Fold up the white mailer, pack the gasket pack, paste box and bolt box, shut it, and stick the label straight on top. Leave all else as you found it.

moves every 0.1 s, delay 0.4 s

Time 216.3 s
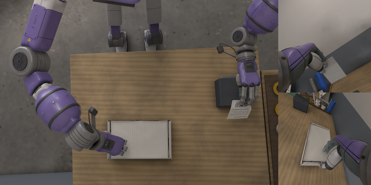C583 R482779239487599506591514461038t515521624i521573625m504574625r487574622e423738302 L590767274504553415497585553000t515456622i521448625m503447624r488455619e625720377

Ri500501500 L451499482500501500500e476553477
L451499481e473547472
L451499481r500499501e469542469
L452500482500501500500e467537469
L452500482e465532469
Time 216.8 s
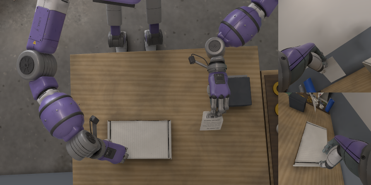C583 R483779236487599506591514461036t515522624i521572626m504572625r487573622e426737301 L565767264504553416497585553000t515456622i521448625m505446624r488456619e617752370

R500501500 L452500482500501500500r500498500e462528469
L453499482499501500500e461523470
L451500482e459520470
L451500482500501500500t505471484r500503499
L451499482
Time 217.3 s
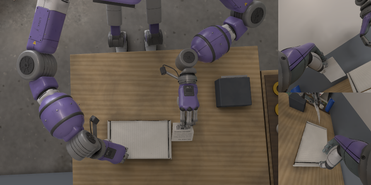C583 R483779236487599505591514461036t515521624i521572625m504572625r487573622e426737301 L539767254503553415498585553000t515456622i521448625m505446624r488455620e598771353

L454499483500501500500
L459499485r500499501e464503479
L473500490r500497501
L487500495
hold
